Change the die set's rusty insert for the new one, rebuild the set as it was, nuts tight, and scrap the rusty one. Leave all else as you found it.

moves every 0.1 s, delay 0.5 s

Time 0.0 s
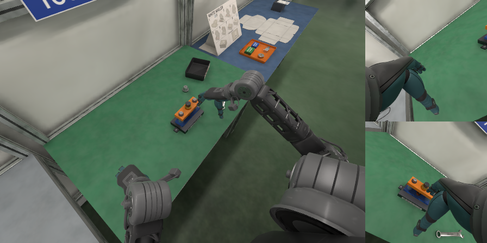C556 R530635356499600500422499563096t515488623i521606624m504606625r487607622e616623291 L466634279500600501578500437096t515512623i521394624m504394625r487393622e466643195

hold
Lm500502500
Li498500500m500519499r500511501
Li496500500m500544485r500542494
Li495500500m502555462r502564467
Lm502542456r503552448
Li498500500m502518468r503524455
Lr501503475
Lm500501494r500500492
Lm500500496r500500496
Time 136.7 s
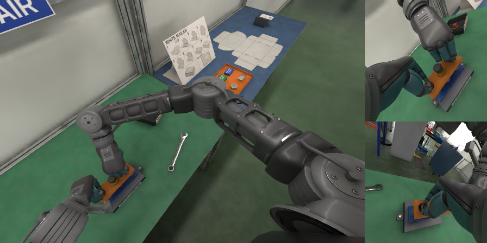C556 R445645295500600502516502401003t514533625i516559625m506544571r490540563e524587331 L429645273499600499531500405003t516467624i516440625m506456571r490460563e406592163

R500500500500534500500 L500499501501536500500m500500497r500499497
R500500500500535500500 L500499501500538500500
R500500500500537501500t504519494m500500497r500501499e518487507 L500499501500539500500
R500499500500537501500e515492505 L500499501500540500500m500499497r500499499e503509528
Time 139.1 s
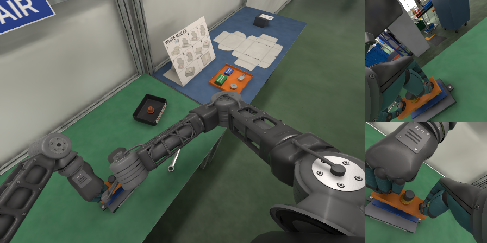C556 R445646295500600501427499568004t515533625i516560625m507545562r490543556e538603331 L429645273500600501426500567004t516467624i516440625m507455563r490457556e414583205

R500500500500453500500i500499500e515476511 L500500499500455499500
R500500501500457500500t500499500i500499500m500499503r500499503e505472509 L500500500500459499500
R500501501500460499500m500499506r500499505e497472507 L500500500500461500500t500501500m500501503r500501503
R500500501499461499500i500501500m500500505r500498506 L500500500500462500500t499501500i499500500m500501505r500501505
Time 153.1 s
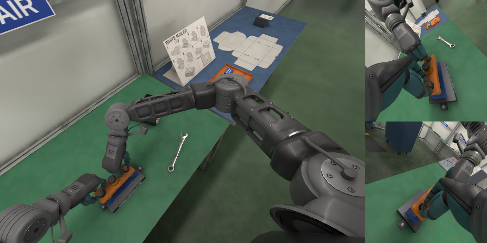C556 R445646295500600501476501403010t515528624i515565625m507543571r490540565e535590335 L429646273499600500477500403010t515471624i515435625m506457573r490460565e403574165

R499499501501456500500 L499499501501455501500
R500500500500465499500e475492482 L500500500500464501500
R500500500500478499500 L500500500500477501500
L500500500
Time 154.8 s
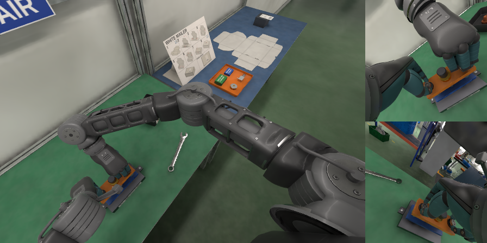C556 R445646295500600501574501432006t515531625i515561626m506544574r490540565e511586322 L429646273500600500575500433007t515470625i515440625m506457574r490460566e406593173

R500500500500544501500m500500497 L500500500500545500500t502481494i503517494m500500497r500500497e494471489
R500500500499540501500m500500497r500500497 L501500500500540500500m500500497r500500497e494463502
R500500500499536500500m500500497r500501497 L500500500500536500500m500500497e496471507
R500500500500534500500 L500500500501534500500i502517493m500500497r500500497
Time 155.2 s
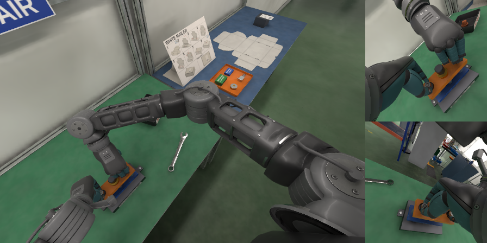C556 R445646295500600501544501410004t514533624i516560625m506544571r490540563e519588328 L429646273499600500545500411005t515469625i516441625m506457573r490460565e405590165

R500500499500534500500t504517494m500500497r500501498e528494511 L500500500500534500500
R500500499500535501500 L500500500500535500500m500500497r500499497e501506515
R500500500500536501500i501485494m500500497r500501498 L500500500500536500500
R500500500500536500500 L500500500500537500500
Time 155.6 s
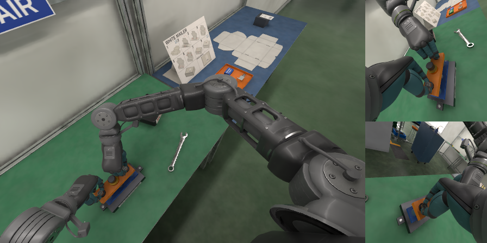C556 R445646295500600501484501401003t514533624i517560625m506544568r490540560e534589335 L429646273499600500486500401004t515468625i517441626m506457569r490460561e403578163

R500500500499537500500 L500500500499538500500m500499498r500499499e503508527
R500500500500538500500m500501499r500501499e513509501 L500500500499538500500
R500500500500538501500e511526496 L500500500500539500500
R500500500500541501500e507540490 L500500500500541500500m500499499r499499499
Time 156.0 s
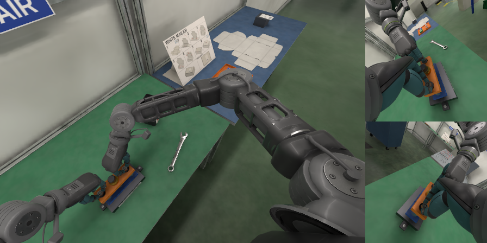C556 R445646295499600502438501421003t514533624i517560625m506544565r490541557e544585339 L429646273499600501440501420004t516468625i516442625m506456566r490459558e403580168

R500500501500546500500e499539488 L500500500499546500500
R499500501500550500500 L500500500499549501500
R499499501500551500500 L500500500499551501500
R500499501500547501500 L500500500499547501500
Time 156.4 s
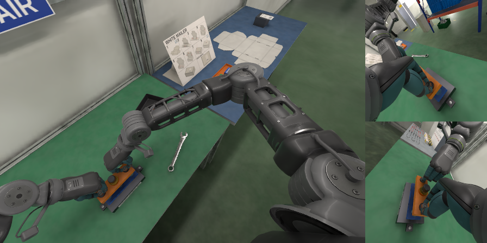C556 R445646295500600501407500464004t515533624i516560625m506545563r490542556e550588339 L429645273500600501408500462004t516468625i516441625m506455563r490458556e405582180

R500499501501538500500 L499500501499538501500e514494528
R500499501501526500500 L499500501499525501500t499483494
R499499501500513499500 L499500501499512501500
hold
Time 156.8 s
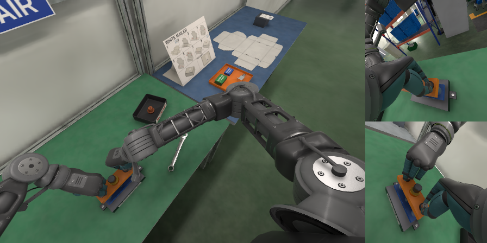C556 R445646295500600501404500528004t515534624i516560625m506545563r490543555e546602334 L429645273501600502404500527005t517467625i516441625m506455563r489457556e411583198

hold
L500500500
hold
hold
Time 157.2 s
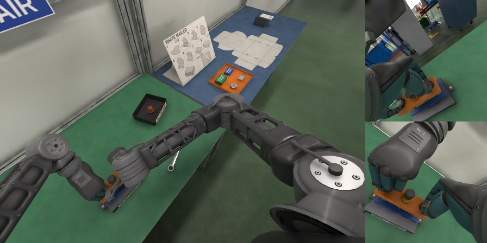C556 R445645295499600501428498569004t515534624i516560625m506545563r490543555e538606330 L429645273501600501426500567004t516466624i516440626m506455563r489457556e415580206

R499499502
hold
hold
R499499501501495500500t502514496i502488496 L500500501500496500500t500487496i502515495
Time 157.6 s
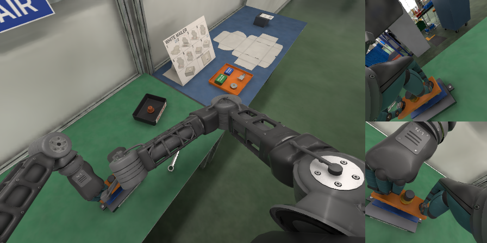C556 R445645295500600501429499570004t515533624i516560625m506545563r490543555e538606330 L429645273501600501427500568004t516467624i516440626m506455563r489457556e415580206

R499499501501488500500t501505499i501495499e509492506 L500500501500489500500t500495499i501506499
R499499501500476500500t500499500i500501500 L500500501501477500500t500501500i500499500
R499500501500465500500t500497500i500503500 L500500501501465500500t501503500i500497500
R500500500500456500500 L500500500500455500500t500504500i499496500e484505464
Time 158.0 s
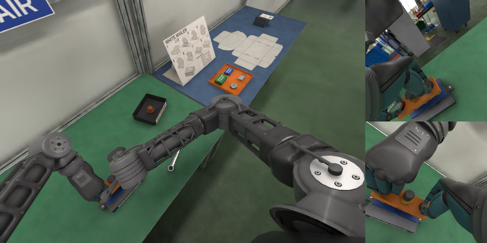C556 R445645295500600501428499570004t515533624i516560625m506545563r490543555e538606330 L429645273501600501427500568004t516467624i516440625m506455563r489457556e415581206

R501500500500451500500e524478514 L500500500500450500500t501503500
R501500500499451500500e515475512 L499499500500450500500i500498500
R500500500499454500500e506474510 L499500500500453499500
R500501499499456500500e495473507 L500500500501456499500m500500502r500501503
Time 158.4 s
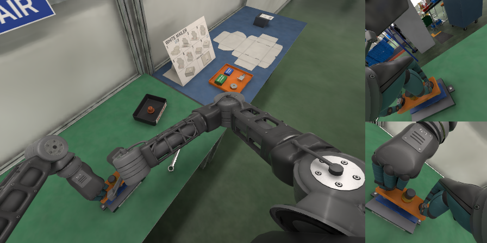C556 R445646295500600501414499550007t516531625i516560625m506545563r490543555e544603333 L429646273500600501413500549006t515468625i516439626m506455563r489457556e412583200

R500500500499459500500t499500500i499501500m500499505r500498505 L500500500501458500500t499500500m500502507r501502506
R500500501500461499500m500499504r500499506 L500499500500459500500m500501504r501502508e495487470
R500500500500462499500m500499508r500500507 L500500500500462499500m500501507r501502506e496481476
R500499499499465500500i500501500m500500505r500499506 L499500500500465499500m500499504r500501504
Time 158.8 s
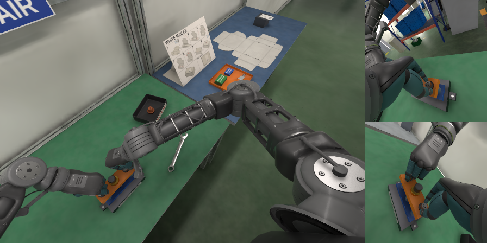C556 R445646295500600502401500485010t516529625i516563625m506545563r490543555e551593338 L429645273499600501402500481011t516472625i515436626m506455563r489457556e406583182

R500500499499467500500m500500503 L499500500500466500500
R500500500500468500500m500500502r500499503 L501500499500467500500m500500502
R500500500500468500500m500500502e485503494 L501500499500467500500r500500501e500499491
R500500500500468500500r500500501 L500500500500467500500m500500502e501517491
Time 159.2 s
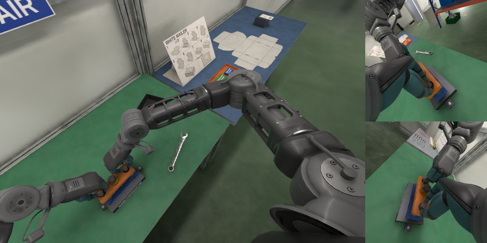C556 R445646295500600502426501433010t515529625i515564625m507544566r490541560e545589338 L429646273499600500430500428011t515472625i516435626m507456568r490459562e403578169

R500501501501467499500m500500502 L500501501500466500500m500500502e503531494
R500500500501461499500m500500502 L499500501501460500500e506541499
R500501500500454500500 L499501500501452500500
R500500500500449500500 L499499500501446500500
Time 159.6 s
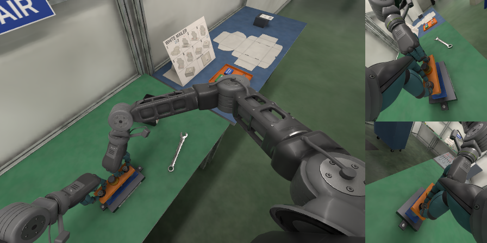C556 R445646295499600501465500406010t515529625i515565625m507543571r490540565e536592335 L429646273499600500472500404011t515472625i516435626m507456572r490460565e403573165

R500500500501447500500e461490475 L498498501500445501500
R499500500501454500500 L499499501500452501500
R500500501501465499500e476484484 L501500500500464501500
R501501500500479499500 L501501500499479500500e504502521
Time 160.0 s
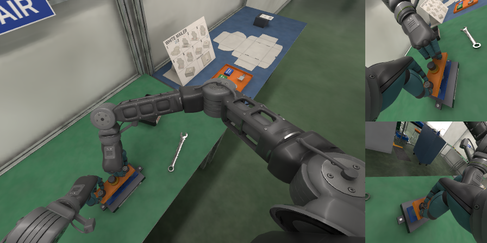C556 R445646295500600501518501402010t515529625i515565625m507543573r490540566e522590329 L429646273500600500526500403011t515472625i516435626m507456574r490460566e405587164

L500500500499492500500
hold
hold
L501500500500500500500
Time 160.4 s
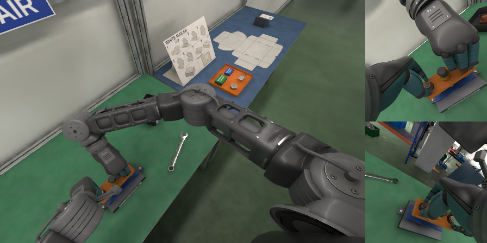C556 R445646295499600500577501436010t515529625i515565625m507543574r490540566e509586320 L428645273500600501583500444011t515472625i516435626m507456574r490460566e408594178

L500500500
hold
R500501499
hold
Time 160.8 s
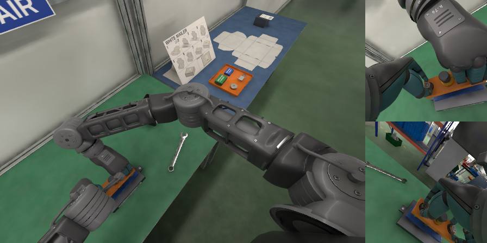C556 R445646295500600500584500446010t515529625i515565625m507543574r490540566e507585319 L428646273500600500589500455011t515472625i516435626m507456574r490460566e408593180

hold
R500500500500501500500t500503500i500498500 L500500500500501500500t500497500i500504500
R500500500500502500500t500506500i500496500 L500500501500502500500t500494500i500506500
R500500500500505500500 L500500501500505500500i500507500
R500500500500510500500t500500499i500495500 L500500500500510500500t500499500i500507500
